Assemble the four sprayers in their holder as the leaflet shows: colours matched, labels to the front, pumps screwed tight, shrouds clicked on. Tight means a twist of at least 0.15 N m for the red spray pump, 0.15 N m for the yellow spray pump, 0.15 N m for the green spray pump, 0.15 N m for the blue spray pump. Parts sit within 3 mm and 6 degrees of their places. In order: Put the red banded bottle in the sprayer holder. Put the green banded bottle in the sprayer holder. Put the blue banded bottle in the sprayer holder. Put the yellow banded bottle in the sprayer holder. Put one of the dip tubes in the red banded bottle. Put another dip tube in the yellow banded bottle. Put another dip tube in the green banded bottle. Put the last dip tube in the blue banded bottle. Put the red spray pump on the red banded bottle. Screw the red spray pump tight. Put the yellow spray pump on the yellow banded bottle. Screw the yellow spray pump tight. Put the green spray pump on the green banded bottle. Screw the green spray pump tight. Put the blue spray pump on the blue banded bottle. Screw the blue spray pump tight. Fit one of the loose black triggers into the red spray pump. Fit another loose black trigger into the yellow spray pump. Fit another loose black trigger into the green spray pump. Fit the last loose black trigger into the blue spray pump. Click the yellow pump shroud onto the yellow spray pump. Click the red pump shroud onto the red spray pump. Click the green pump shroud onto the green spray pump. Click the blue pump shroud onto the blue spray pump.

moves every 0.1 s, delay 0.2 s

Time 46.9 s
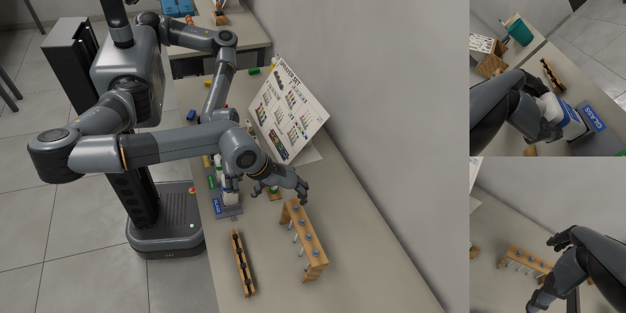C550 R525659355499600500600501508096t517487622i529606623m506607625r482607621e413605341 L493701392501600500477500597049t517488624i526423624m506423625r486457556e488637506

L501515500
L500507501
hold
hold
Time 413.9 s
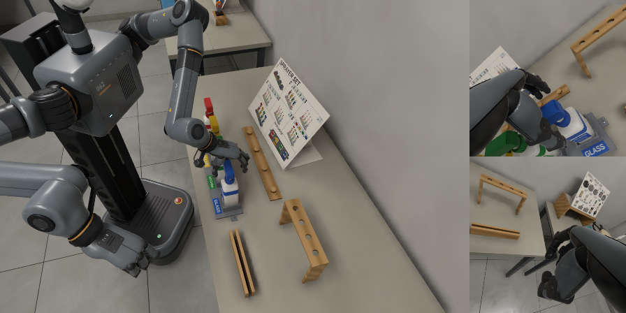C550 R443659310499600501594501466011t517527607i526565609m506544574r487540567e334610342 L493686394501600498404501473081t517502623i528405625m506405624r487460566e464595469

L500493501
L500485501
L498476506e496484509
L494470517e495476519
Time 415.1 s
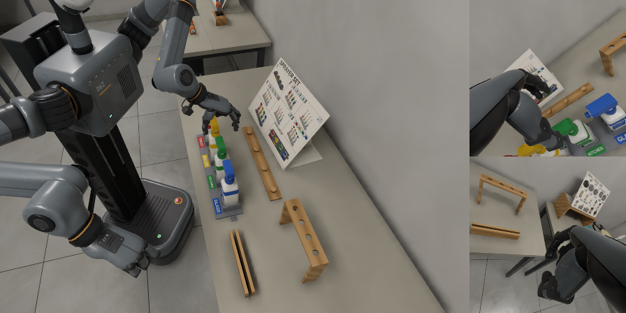C550 R443659310499600501594501466011t517527607i526565609m506544574r487540567e334610342 L485658419500600498404500473081t517502623i528405625m506405624r487460566e460575495

L498510508
hold
L500501500
hold
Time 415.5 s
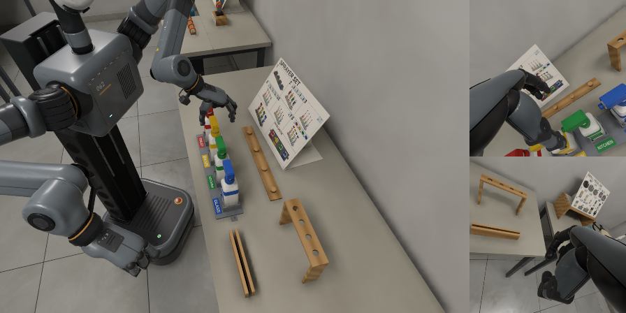C550 R443659311499600501594501466011t517527607i526565609m506544574r487540567e334610342 L483659426500600499404499473081t517502623i528405625m506405624r487460566e459573504

hold
hold
hold
hold
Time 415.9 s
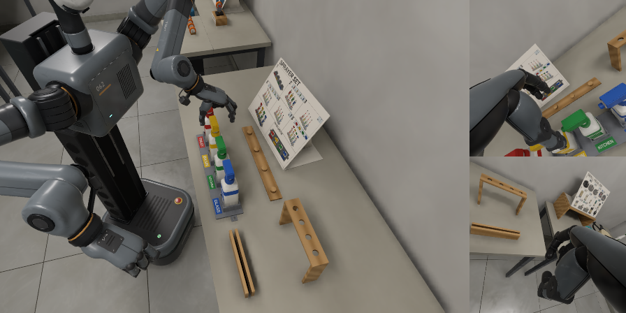C550 R442658311499600501594501466011t517527607i526565609m506544574r487540567e334610342 L483658426500600499404499473081t517502623i528405625m506405624r487460566e459573504

hold
hold
hold
hold
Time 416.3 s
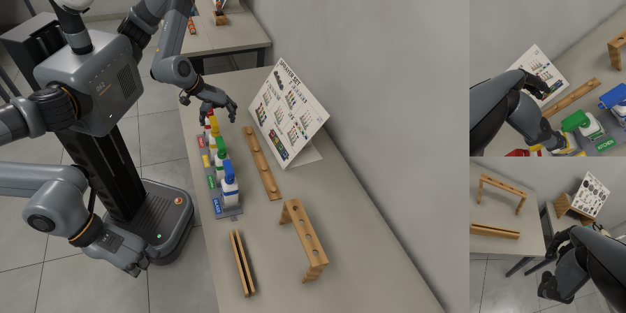C550 R443659310499600501594501466011t517527607i526565609m506544574r487540567e334610342 L483659426500600499404499473081t517502623i528405625m506405624r487460566e459573504

hold
hold
hold
hold
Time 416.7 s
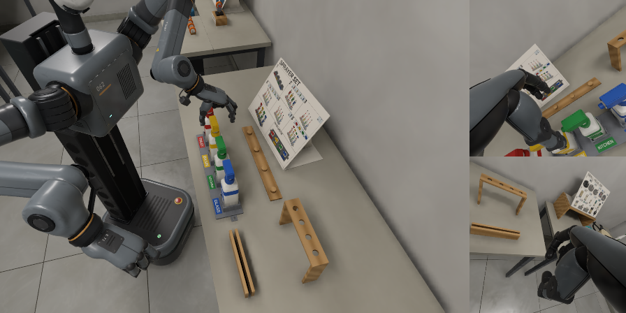C550 R443659310499600501594501466011t517527607i526565609m506544574r487540567e334610342 L483659426500600499404499473081t517502623i528405625m506405624r487460566e459573504

hold
hold
hold
hold
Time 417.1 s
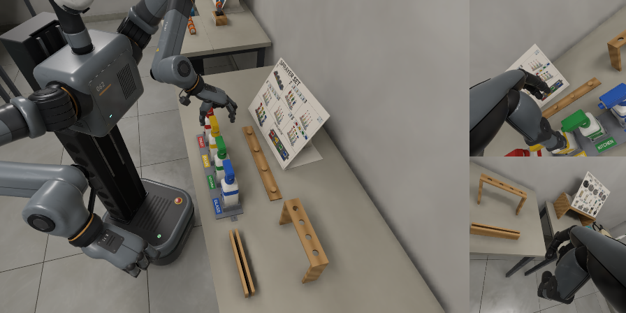C550 R443659310499600501594501466011t517527607i526565609m506544574r487540567e334610342 L483659426500600499404499473081t517502623i528405625m506405624r487460566e459573504

done
